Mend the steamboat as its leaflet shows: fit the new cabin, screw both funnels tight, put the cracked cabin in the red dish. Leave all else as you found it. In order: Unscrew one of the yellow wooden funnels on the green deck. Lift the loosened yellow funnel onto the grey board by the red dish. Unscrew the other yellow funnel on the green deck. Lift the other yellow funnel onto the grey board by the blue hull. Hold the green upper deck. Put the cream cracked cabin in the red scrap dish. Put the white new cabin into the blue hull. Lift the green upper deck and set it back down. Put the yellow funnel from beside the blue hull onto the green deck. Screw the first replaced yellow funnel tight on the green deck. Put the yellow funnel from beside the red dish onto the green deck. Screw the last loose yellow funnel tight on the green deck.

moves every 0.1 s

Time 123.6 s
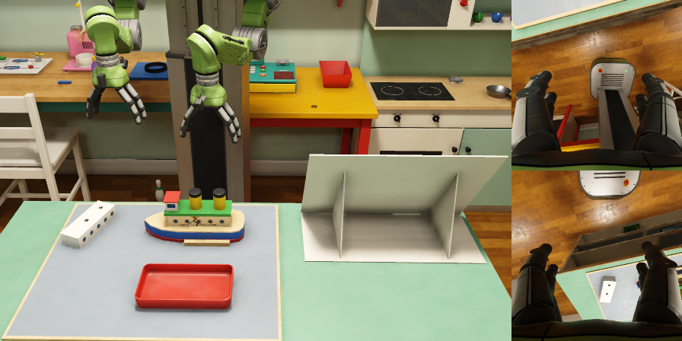C532 R399651572500600500597500476126t518426647i518574647m482574647r482426647e394616643 L466660561500600500403500524126t518574647i518426647m482426647r482574647e491618631

R500500501 L500500501
B503502503
B512508510
B524517519
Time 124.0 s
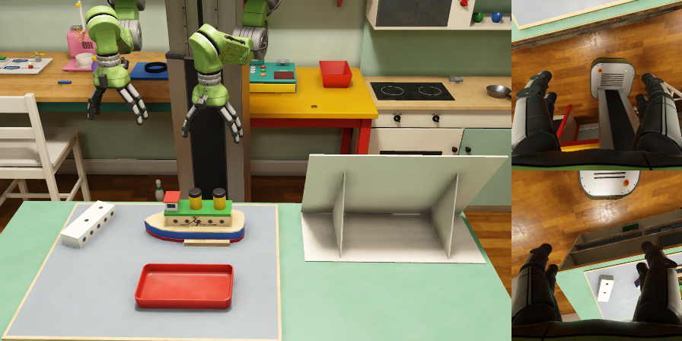C532 R401651569500600499598499478126t518426647i518574647m482574647r482426647e395616641 L468660560500600499402500522126t518574647i518426647m482426647r482574647e493618629

L502501496 B536525528
B544531535
B549535539
B551536540
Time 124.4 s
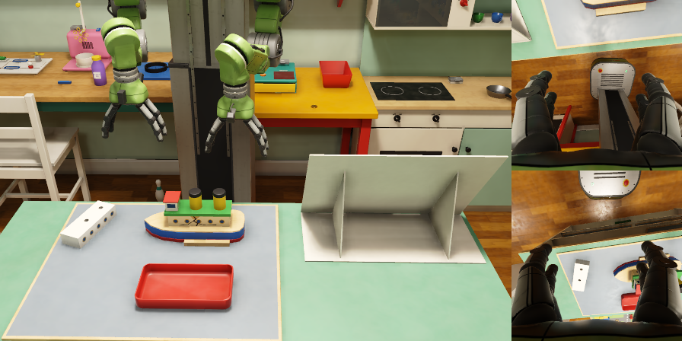C532 R420651542500600500599500488126t518426647i518574647m482574647r482426647e405616616 L488660539500600500401500512126t518574647i518426647m482426647r482574647e503618614

B549535539
B543531536
B535525530
B525517521
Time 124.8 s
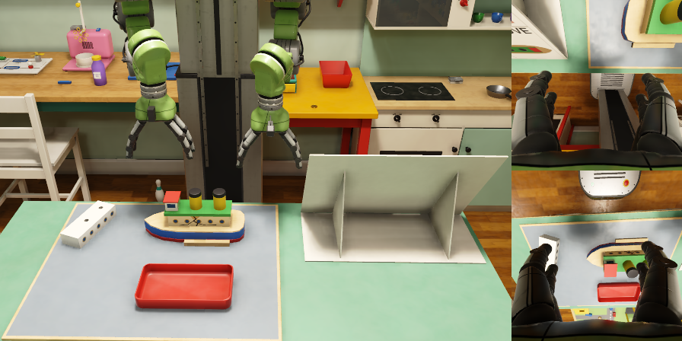C532 R440651520500600500600500498126t518426647i518574647m482574647r482426647e418616591 L508660524499600500400499502126t518574647i518426647m482426647r482574647e516618600

B514509511
hold
hold
hold
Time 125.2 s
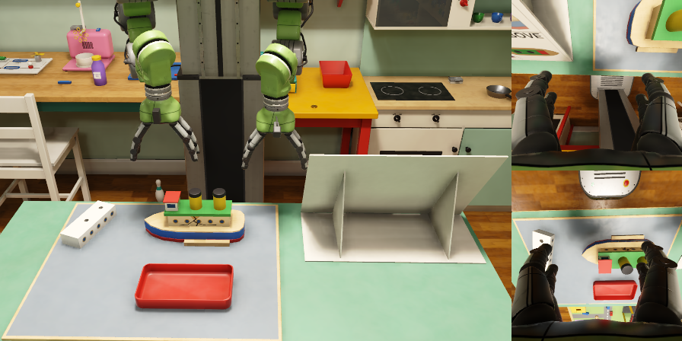C532 R442651519500600500600500499126t518426647i518574647m482574647r482426647e420616587 L509660524500600500400500501126t518574647i518426647m482426647r482574647e518618597

hold
R502500498
hold
hold
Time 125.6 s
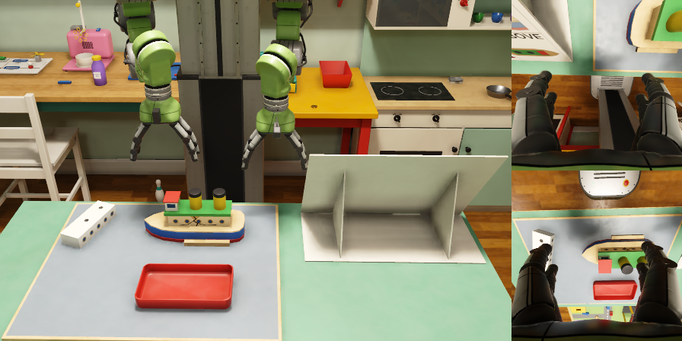C532 R442651518500600500600500499126t518426647i518574647m482574647r482426647e420616587 L509660523500600500400500501126t518574647i518426647m482426647r482574647e518618597

hold
hold
R494499501500504500500t500503500i500497500m500497500r500503500 L498492501500501500500t500497500i500504500m500503500r500496500
R488500500500510500500t500509500i500491500m500491500r500509500 L495484498500502500500t500491500i500509500m500509500r500491500e499495492
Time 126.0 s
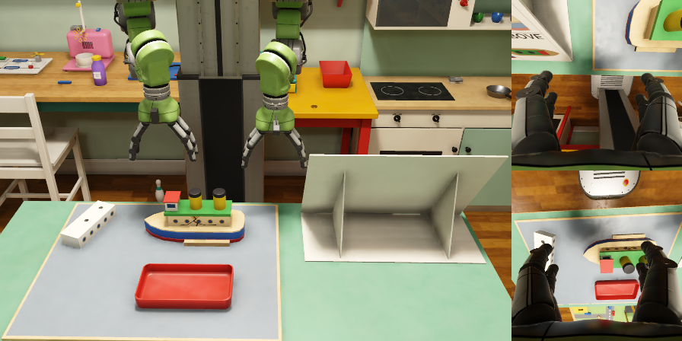C532 R441651518500600500600500495126t518428647i518572647m482572647r482428647e420616587 L509658523500600500400500502126t518572647i518429647m482428647r482571647e518618597

R483500499500518500500t500512500i500488500m500488500r500512500 L486479491500505500500t500488500i500512500m500512500r500488500e498496483
R480500499500525500500t500510500i500489500m500489500r500511500 L475479483500508500500t500490500i500511500m500511500r500489500
R475500499500532500500t500507500i500489500m500489500r500511500 L463484474500510500500t500493500i500511500m500511500r500489500
R472501499500536500500t500505500i500489500m500489500r500511500 L453491469500512500500t500494500i500511500m500511500r500489500
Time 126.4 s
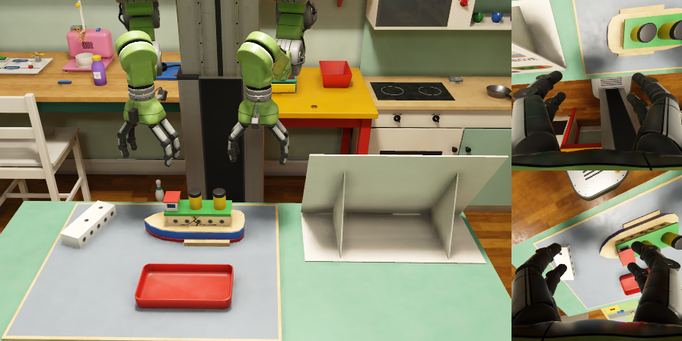C532 R431651517501600500590499457100t518441647i518557647m482557647r482443647e420617588 L497651515500600501401500514100t518559647i518443647m482443647r482557647e516614587

R474503499500534501500t500505500i500489500m500489500r500511500 L449498467499514500500t500495500i500511500m500511500r500489500
R479506499500529501500t500506500i500489500m500489500r500511500 L451504468499514501500t500494500i500511500m500511500r500489500
R486509500500520500500t500507500i500489500m500489500r500511500 L459512473499511501500t500493500i500511500m500511500r500489500
R493509500499512500500t500508500i500489500m500489500r500511500 L471517480499508501500t500492500i500511500m500511500r500489500e486505479
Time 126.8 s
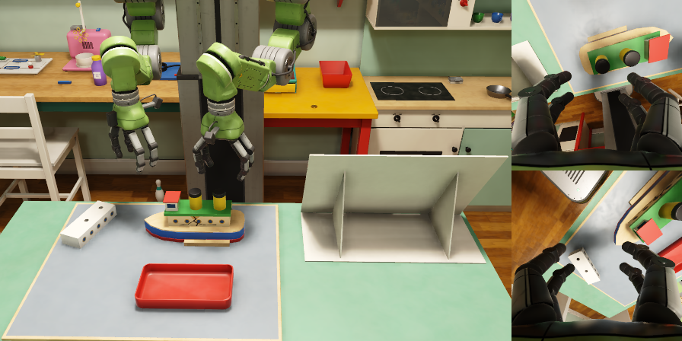C532 R423654517501600500568500427079t518449647i518543647m482543647r482457647e419619588 L478654502501600501405501531079t518551647i518457647m482456647r482543647e508614570

R497506501t500509500i500489500m500489500r500511500 L484520490t500491500i500512500m500512500r500488500e494505492
R500501502500502501500t500509500i500488500m500488500r500512500e500497502 L494518497t500491500i500512500m500512500r500488500
R501499502t500509500i500488500m500488500r500512500e500494501 L500511501t500491500i500512500m500512500r500488500
Rt500509500i500487500m500487500r500513500e500498500 Lt500491500i500512500m500512500r500488500
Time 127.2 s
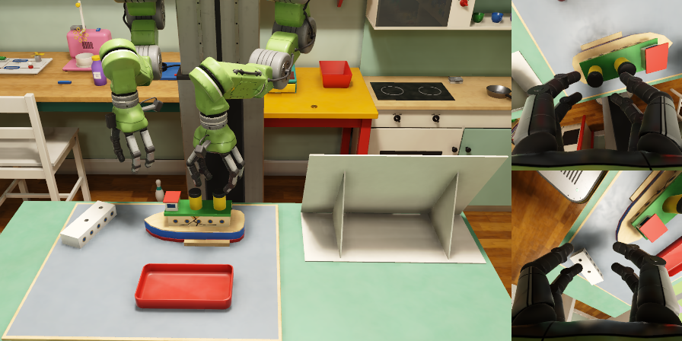C532 R423655517500600500565500424054t518460647i518530647m482530647r482470647e419619589 L475660500501600500406500533053t518540647i518470647m482470647r482530647e506616568

Rt500512499i500494499m500494499r500506499 L501501501t500488500i500506500m500507500r500494500
Rt500512499i500494499m500494499r500506499 Lt500488500i500506500m500506500r500494500
Rt500512500i500496500m500496500r500504500 Lt500487500i500504500m500504500r500496500
Rt500503500i500494499m500494499r500506499 Lt500496499i500509498m500509498r500491498
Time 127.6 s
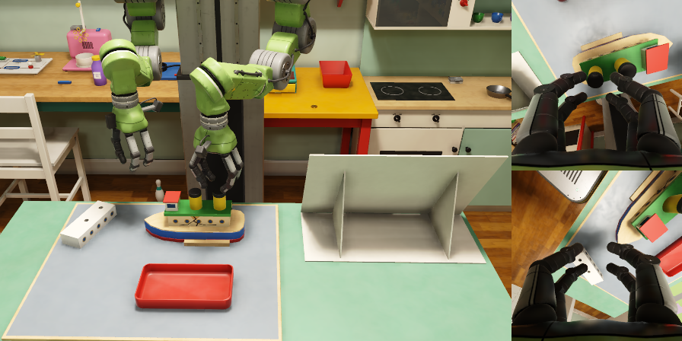C532 R423655517500600500566500424032t518475647i518522647m482522647r482478647e419620589 L475660500500600500406500533031t518525647i518478647m482478647r482522647e507616568

Rt500513496i500477492m500477492r500523492 Lt500485495i500524491m500524491r500476491
Rt500504500i500499500m500499500r500501500 Lt500495500i500503500m500503500r500497500
Rt500509498i500491497m500491497r500509497
Rt500498502i500511504m500511504r500489504 L500500501500502500500t500504502i500492504m500492504r500508504
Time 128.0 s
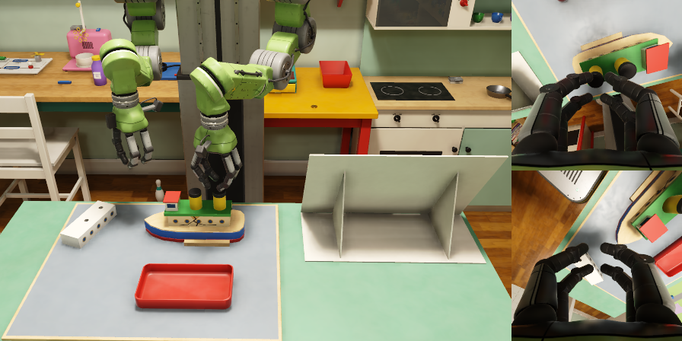C532 R423655517500600500566500425013t518483645i518512644m482512644r482488644e419620589 L475660500500600500406500534018t518519646i518485646m482485646r482515646e507616568

L501505501500507500500t500500501i500496501m500496501r500504501
L501509501500512500500t500499500
L502512501500513501500
L502511500499511501500
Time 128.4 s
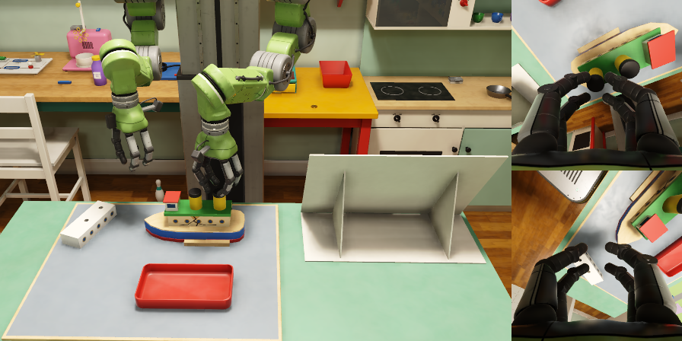C532 R423655517500600500566500425025t518480646i518520647m482520647r482480647e419620589 L475664500500600500412500548020t518518647i518483646m482483646r482517646e507618568

L501511501499507500500
L500509501
L500505501
hold
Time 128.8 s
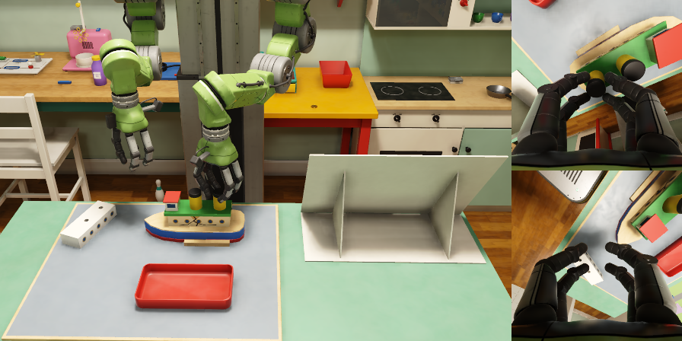C532 R423655517500600500566500425025t518480646i518520647m482520647r482480647e419620589 L475668500500600500414500552020t518518647i518483646m482483646r482517646e507619569

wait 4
L501499501
hold
hold
hold
Lt500495500i500504500m500504500r500496500
hold
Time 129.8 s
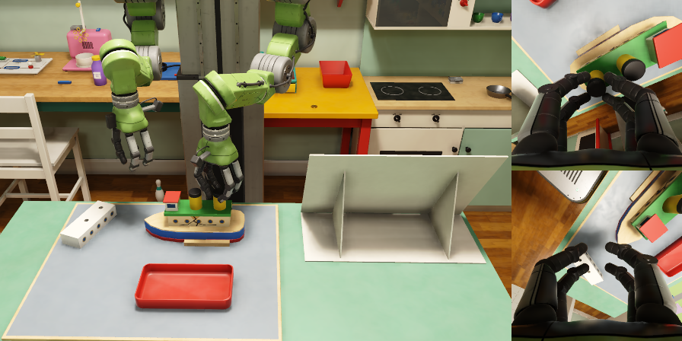C532 R423655517500600500566500425025t518480646i518520647m482520647r482480647e419620589 L476668500500600500414500552016t518516647i518484646m482484646r482516646e507619569

L500500501500499500500t500495500i500504500m500504500r500496500
Lt500495500i500504500m500504500r500496500
L500499501500499500500t500495500i500499500m500504500r500496500
L501499502500499500500t500501500i500499500m500504500r500496500
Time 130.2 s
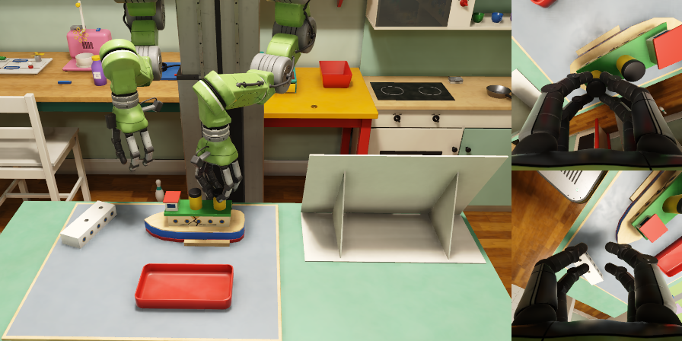C532 R423655517500600500566500425025t518480646i518520647m482520647r482480647e419620589 L475668500500600500414500550010t519511647i518486647m482488646r482511646e507620569

L501500502500498500500t500501500m500504500r500496500
L501500501500496500500m500499500r500496500
L500499501500488500500r500496500
L500499501500477500500r500495500
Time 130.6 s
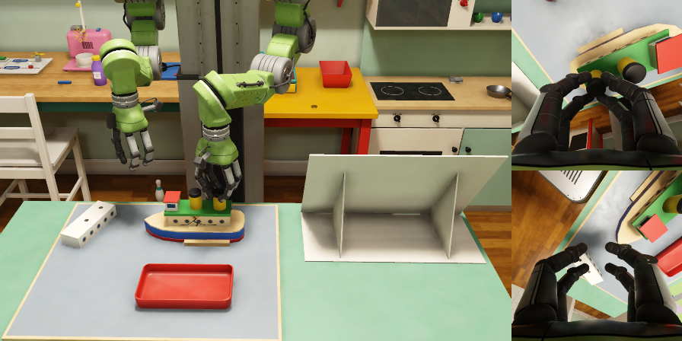C532 R423655517500600500566500425025t518480646i518520647m482520647r482480647e419620589 L475667500500600500408500539012t519513647i518485647m482489647r482507647e507620569

L501499501500463500500t500492497i500509497m500510497r500493497
L501500501500452500500t500486494i500519492m500520492r500486492
L500500501500447500500t500481491i500524488m500525487r500481488
L501499501500446500500t499484492i500521490m500522488r500480488
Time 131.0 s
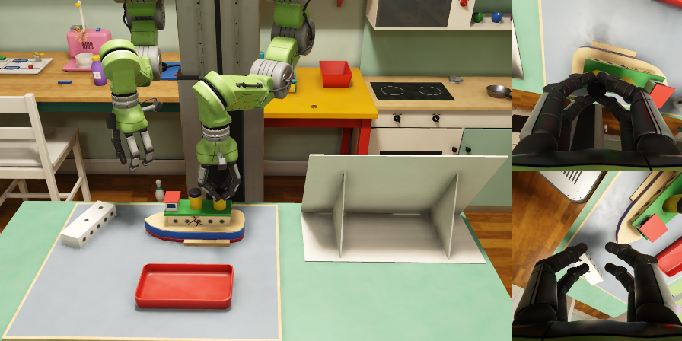C532 R423655517500600500566500425025t518480646i518520647m482520647r482480647e419620589 L476668500500600500404500471000t520506645i518491645m482494645r482505645e507623568

L500499501500446500500t499486493i500520490m500522488r500479488
L500499501500446500500
L500499501500447500500
L500499501500446500500
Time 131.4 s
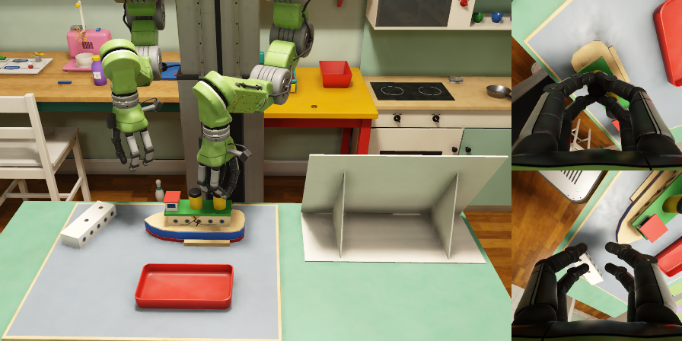C532 R423655517500600500566500425025t518480646i518520647m482520647r482480647e419620589 L476667500500600500453500412000t520503644i518491644m482494645r482505645e507627567

L500499501500446500500e500502498
L501499501500446500500e500498500
L501499501500446500500
L501499501500446499500
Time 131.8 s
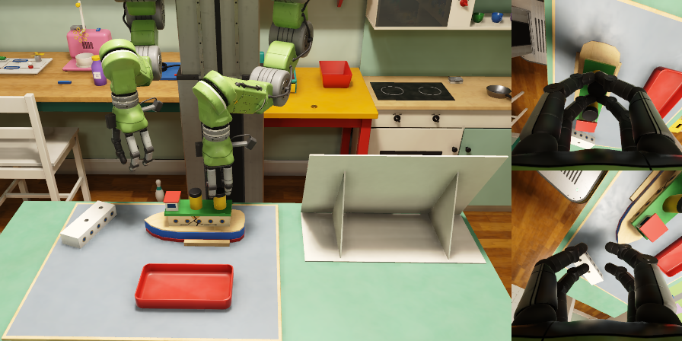C532 R423655517500600500566500425025t518480646i518520647m482520647r482479647e419620589 L475667500499600500530500404000t520503644i518492644m482494645r482505645e507628567

L501499501500446500500
L501499501500446500500
L501499501501446500500
L501499501501446500500
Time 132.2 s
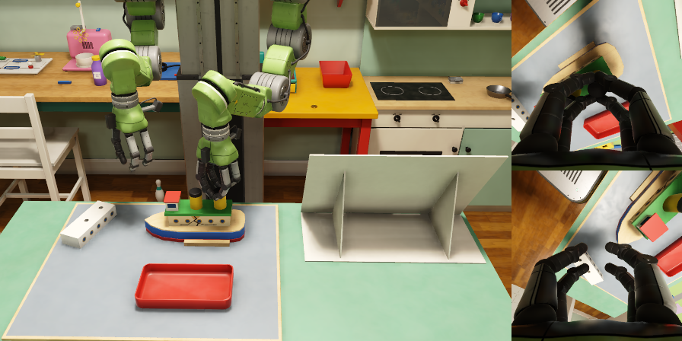C532 R423655517500600500566500425025t518480646i518520647m482520647r482479647e419620589 L475667500500600500589500454000t520503644i518491644m482494645r482505645e506631566

L501499502500446500500
L501499502500446500500
L501499502501446500500
L500499502501446500500
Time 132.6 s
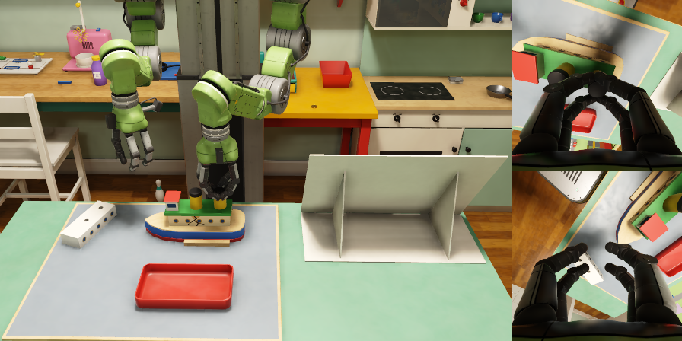C532 R423655517500600500566500425025t518480646i518520647m482520647r482479647e419620589 L476667500500600500595500531000t520503644i518491645m482494645r482505645e506633565

L500499502500446500500
L500499502500446500500
L500499502500446501500
L500499502501447501500
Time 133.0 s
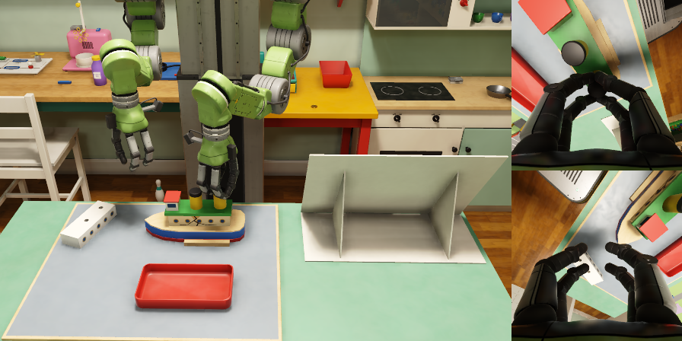C532 R423655517500600500566500425025t518480646i518520647m482520647r482479647e419620589 L476667500500600499545500589000t520503644i518491645m482494645r482505645e506633565

L500499502501447501500
L499499502500446500500
L499499502500446500500
L499499503500450500500
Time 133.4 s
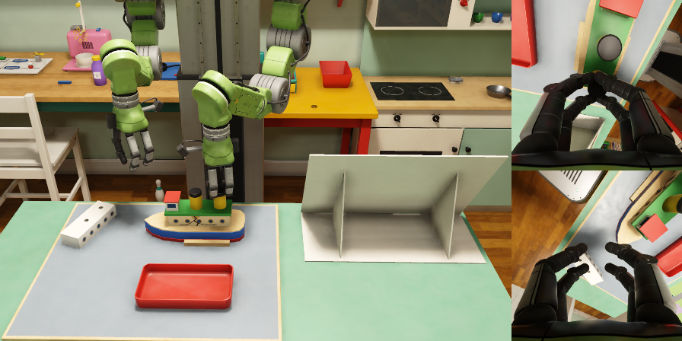C532 R423655517500600500566500425025t518480646i518520647m482520647r482479647e419620589 L476667500500600500469500595000t520503644i518491645m482494645r482505645e506632565

L499499502500468501500
L499499502500488501500
hold
hold
L499499502500502500500t499491495m500521489r500479488
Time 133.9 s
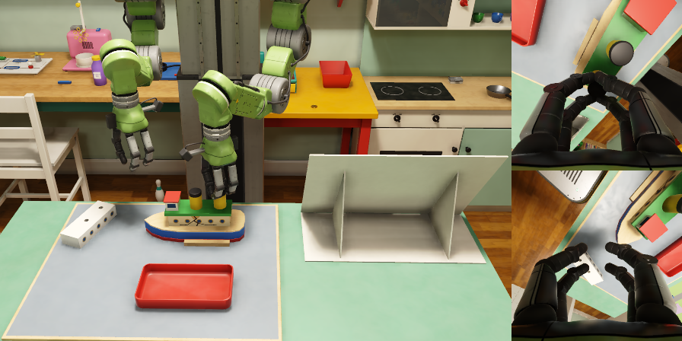C532 R423655517500600500566500425025t518480646i518520647m482520647r482479647e419620589 L476667500500600500451500587000t520503644i518491645m482494645r482505645e506632565

L499499502500505500500t499496497i500513494m500514493r500486492
L499499502500509500500t499506501i500501499m500500498r500501498
L499499502500514501500t499513503i500493502m500490501r500511501
L499499502500524501500t499514503i500491502m500489501r500512501
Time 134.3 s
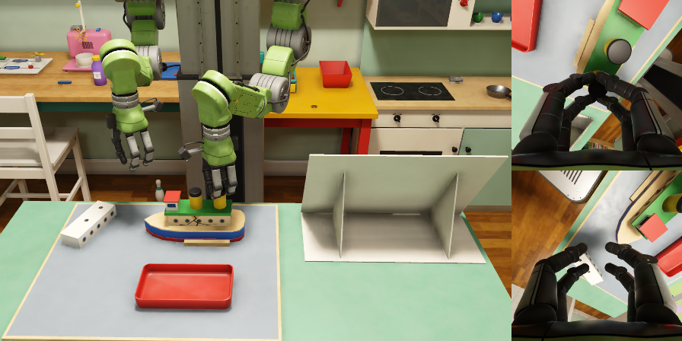C532 R423655517500600500566500425025t518480646i518520647m482520647r482479647e419620589 L476667500500600500461500592003t520508644i518489645m482492645r482508645e506632566

L499500502500533500500t498512503i500492502m500490502r500512502
L500500501500542500500t498505501
L500500501500549500500t499500500i500499500m500498500r500501500
L500500500500552500500r500499500
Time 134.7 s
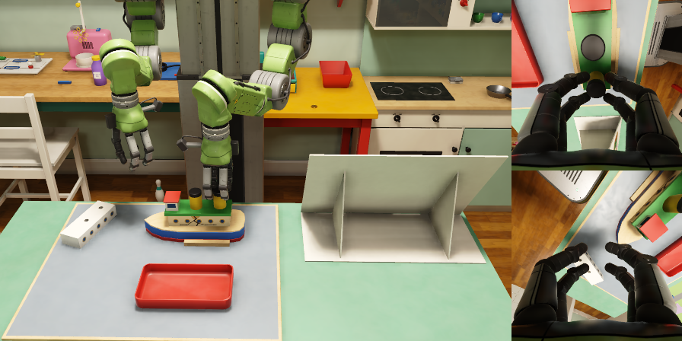C532 R423655517500600500566500425025t518480646i518520647m482520647r482479647e419620589 L476667500500600500518500598021t518519647i518482647m482482646r482519646e506630566

L500500501500553500500
L501499501500552500500t500499500
L501500501500552500500
L500500501500552500500m500500501
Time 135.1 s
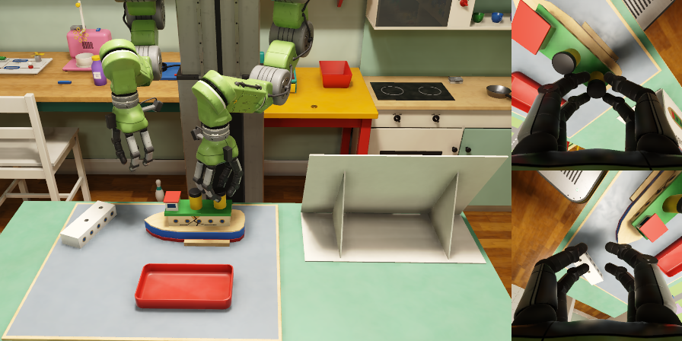C532 R423655517500600500566500425025t518480646i518520647m482520647r482479647e419620589 L476667500500600500582500558019t518517647i518483647m482483646r482517646e506627567

L500500501500552500500
L500499501500553501500
L501500501500553501500m500501500
L501500501500553500500
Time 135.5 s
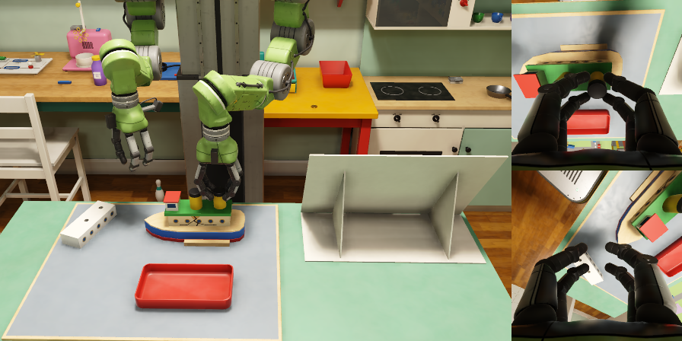C532 R423655517500600500566500425025t518480646i518520647m482520647r482479647e419620589 L476667500499600500599501484019t518517647i518483647m482482647r482517646e507623568

L500500501500552500500
L500499501499552500500
L500500501499552500500
L500500501500552500500
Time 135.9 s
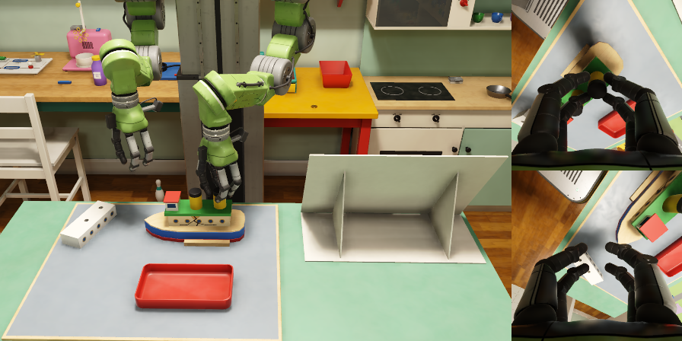C532 R423655517500600500566500425025t518480646i518520647m482520647r482479647e419620589 L476668500500600500560500420019t518517647i518483647m482483647r482517646e507620569

L500499501500553500500
L501500501500552500500
L501500501500552500500
L500499501499552500500
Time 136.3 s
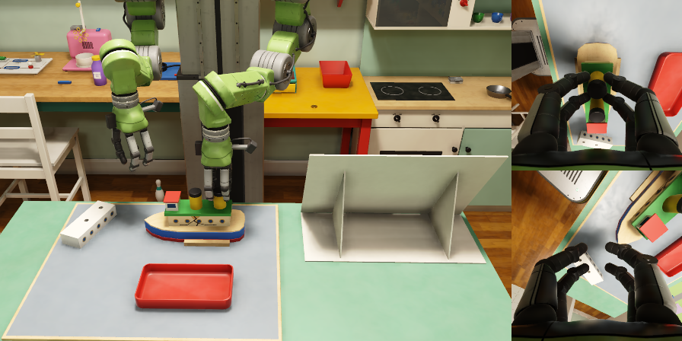C532 R423655517500600500566500425025t518480646i518520647m482520647r482480647e419620589 L476668500500600501488501401019t518517647i518483647m482483647r482517646e507617569

L500499501500553501500
L500500501500553500500e500497500
L501500501500552500500
L500500501500552500500e500502500
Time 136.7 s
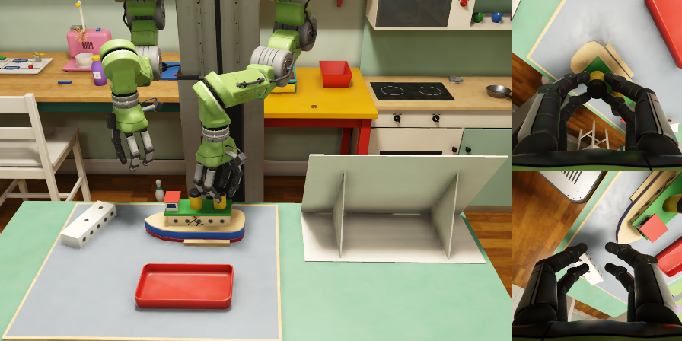C532 R423655517500600500566500425025t518480646i518520647m482520647r482479647e419620589 L476668500500600500422500437019t518517647i518483647m482483647r482517646e508615569

L500500501500549501500
L500500501500531501500
L501499501499512500500
hold
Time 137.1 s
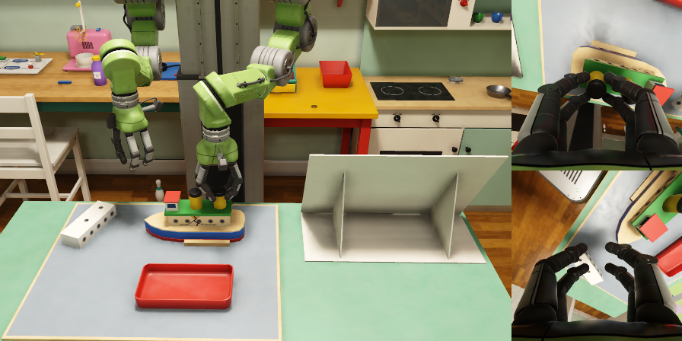C532 R423655517500600500566500425025t518480646i518520647m482520647r482479647e419620589 L476668500500600500402500480019t518517647i518483647m482483647r482517646e508615570

hold
L500499501500499500500t500497500i500503500m500503500r500498500
Lt500495500i500505500m500506500r500496500
L500500500500499500500t500495500r500496500
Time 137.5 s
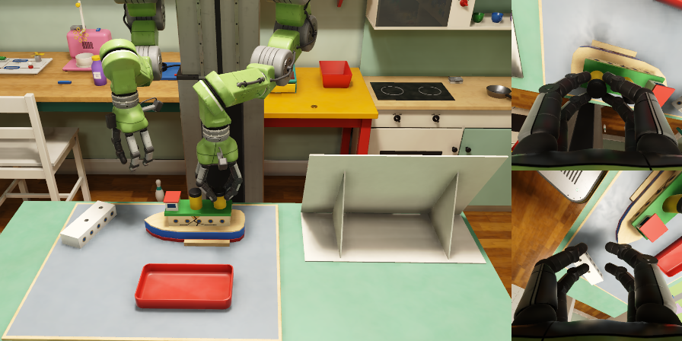C532 R423655517500600500566500425025t518480646i518520647m482520647r482479647e419620589 L476668500500600500402500479014t518514647i518485647m482485647r482516646e508615570

Lt500495500i500505500m500506500r500496500
L501500501500499500500t500501500i500505500m500506500r500496500
L501499502500499500500t500501500i500500499m500506500r500496501
L500499501500498500500i500499500m500507499r500498500
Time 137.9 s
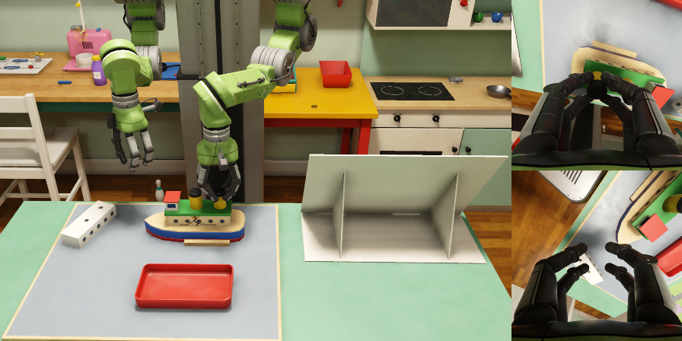C532 R423655517500600500566500425025t518480646i518520647m482520647r482479647e419620589 L476668500500600500402500478009t518513647i518488647m482490648r482512647e508615570

L500499501500496500500t500492498i500508497m500508496r500493497
L500499501500488500500t500487495i500517493m500515492r500486493
L500499501500477500500m500515492
L500499501500464500500t500489495i500515493r500488494
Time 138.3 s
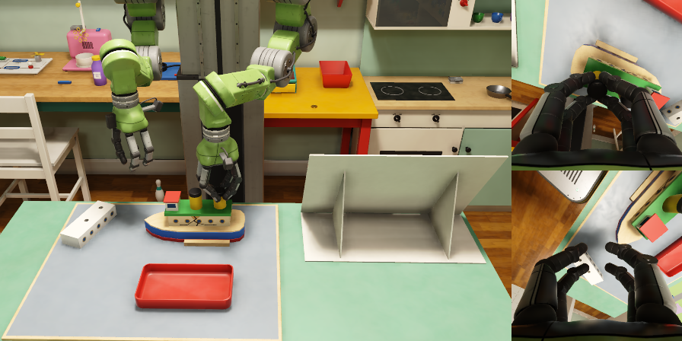C532 R423655517500600500566500425025t518480646i518520647m482520647r482479647e419620589 L476668500500600500408500460004t519510646i518490646m482494646r482508645e508616570

L500499501500453500500r500489495
L500498500500448500500t499489495i500515493m500514493r500488494
L499498500500447500500t498490495i500517492m500516492r500486493
L500498500500447500500t498488495i500519491m500518491r500484492
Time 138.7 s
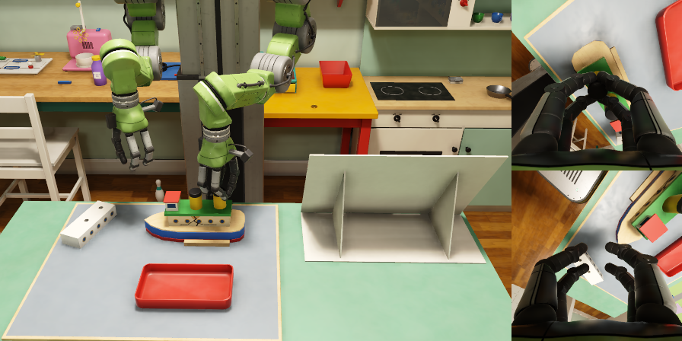C532 R423655517500600500566500425025t518480646i518520647m482520647r482479647e419620589 L476668500500600501457500410000t520507645i518492645m482495646r482508645e507620569

L500498501500448500500t498488494m500519490r500483491
L500498501500448499500i500519490r500482491
L500498501500447499500
L500498501500447500500
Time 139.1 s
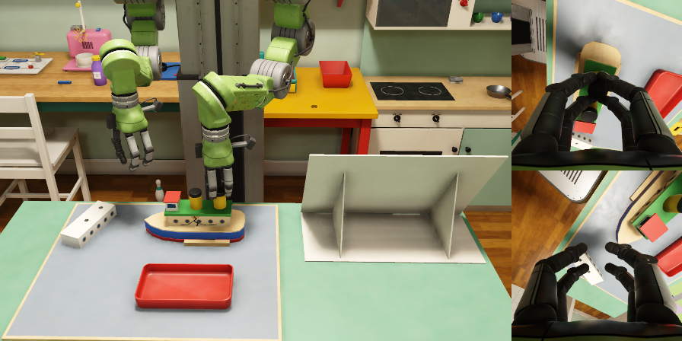C532 R423655517500600500566500425025t518480646i518520647m482520647r482479647e419620589 L475668500500600500532500405000t520507645i518492645m482495645r482508645e507624568

L500498501500447500500
L501498501500447500500
L500498500500448500500
L500498501500448500500e499502499
